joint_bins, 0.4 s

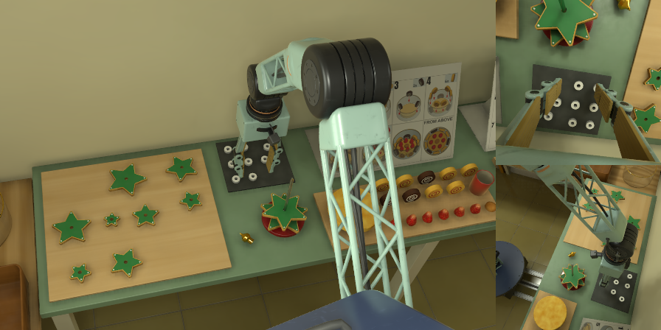R joints 0 46 95 0 40 0, 861 4 69, -1 0 -100, 0 100 0, 74. Torso joints 148. Base. Camera -92 374 1424, 57 -21 -80, -24 -97 8

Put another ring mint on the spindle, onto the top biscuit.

128 133 127 129 123 127 51 128 128 128 128
